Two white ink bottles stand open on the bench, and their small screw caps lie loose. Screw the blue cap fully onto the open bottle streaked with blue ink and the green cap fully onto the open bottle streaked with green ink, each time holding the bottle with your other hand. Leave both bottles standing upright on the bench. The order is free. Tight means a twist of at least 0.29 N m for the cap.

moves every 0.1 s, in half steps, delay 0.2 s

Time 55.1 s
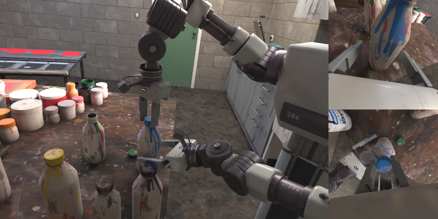C527 R492585382500600500426501567037e511495437 L500607379419534548551500586103e589572291

R482462525 L549480473e528488462
R462470547e518478517 L531486485
R443480568
R430490582e515488523
R427494588e509496520
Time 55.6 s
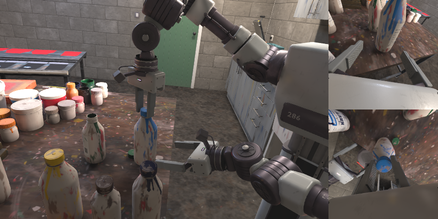C527 R484579392501600499426501567037e514491442 L508603374419534548551500586103e595569283

R425496587e504500513
R428494586e497508506
R428496586e492512499
R432496582
R440498571
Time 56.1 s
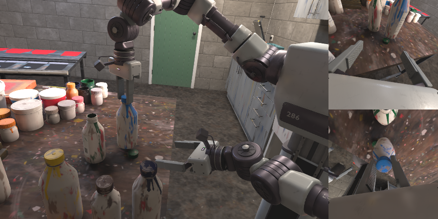C527 R465579412501600499426501567037e515492447 L508603374419534548551500586103e595569282

R450500559
R467506539
R482514521
R497522508
R504524503
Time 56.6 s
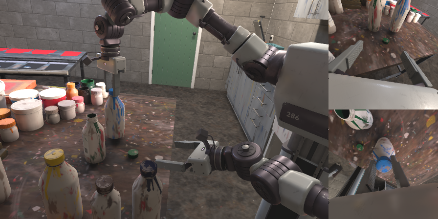C527 R455582423500600500426500567037e513495445 L508603374419534548551500586103e595569282

R506518501
R504508499 L504498501
hold
R504498499
hold
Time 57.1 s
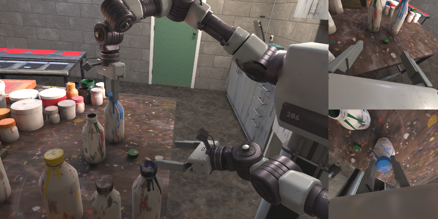C527 R455585424500600500426500567037e512497446 L508603374419534548551500586103e595569282

hold
hold
hold
L502498500
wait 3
R504500499500500500516
hold
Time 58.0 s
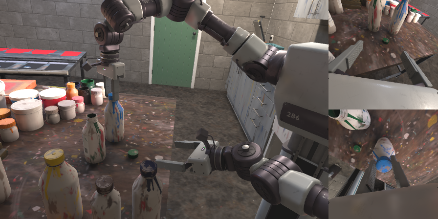C527 R455585424500600500426500567037e512497446 L508603374419534548551500586103e595569282

hold
hold
hold
hold
R504488501498498502509 L504496499500490500500
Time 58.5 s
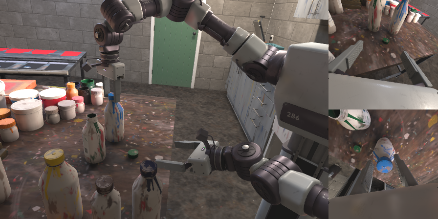C527 R455585423500600500426500567053e512498446 L508603374419534548551500586103e595569282

R504472501495494503500 L505494493500474498500
R500468486493488505500 L507492491501460496500
R496478461489480506500 L508490489499450496500e477530545
R487498429484474510500 L508488485499448496500e465522557
R477512403484472512500 L509490483499446496500
R472512396484474510500 L511492483499448496500
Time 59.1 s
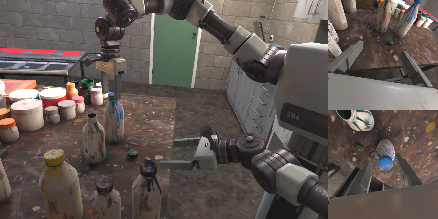C527 R454581419497600494420502560062e513496447 L509602373410536525526500596103e591575290

R472498398486476510500 L512492486499452496500
R476486419489482508500 L512494488498464498500
R485484443493488507500 L509496493498480500500
R493486467 L507496497
R499492484498496502500 L504498499500498500500
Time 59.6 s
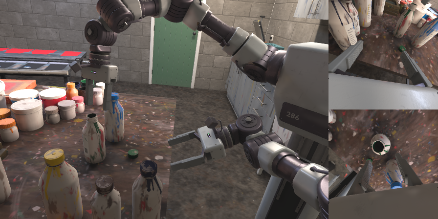C527 R447582397492598482410501543062e509498438 L510600369408539491490500600103e579566303

R501496494
hold
hold
hold
hold
